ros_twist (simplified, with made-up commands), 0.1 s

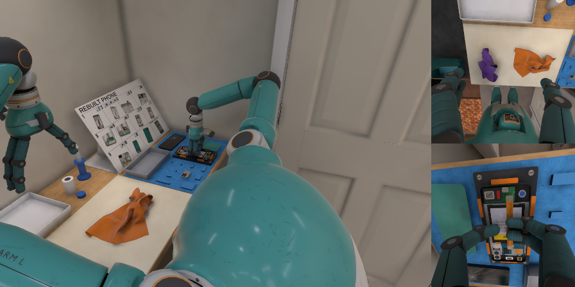R 375 -553 20, 0 -9 -100, 1 100 -9, 8, tips 0 -14 130, 12 12 130, -12 12 130. L 480 45 313, 0 0 -100, 0 -100 0, 126, tips 0 75 145, 12 -74 147, -12 -74 147. Base. Camera -37 379 664, 29 -81 -50, -94 -34 2

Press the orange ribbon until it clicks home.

right_twist: {linear: {x: -0.001, y: -0.007, z: -0.025}, angular: {x: -0.02, y: 0.01, z: 0.03}}
right_gripper: {position: 0.009}
right_thumb: {thumb_x: 0.000, thumb_y: 0.000, thumb_z: 0.000}
right_index: {index_x: 0.000, index_y: 0.000, index_z: 0.000}
right_middle: {middle_x: 0.000, middle_y: 0.000, middle_z: 0.000}
left_twist: {linear: {x: 0.000, y: 0.000, z: 0.000}, angular: {x: 0.00, y: 0.00, z: 0.00}}
left_gripper: {position: 0.126}
left_thumb: {thumb_x: 0.000, thumb_y: 0.000, thumb_z: 0.000}
left_index: {index_x: 0.000, index_y: 0.000, index_z: 0.000}
left_middle: {middle_x: 0.000, middle_y: 0.000, middle_z: 0.000}
cmd_vel: {linear: {x: 0.000, y: 0.000}, angular: {z: 0.00}}
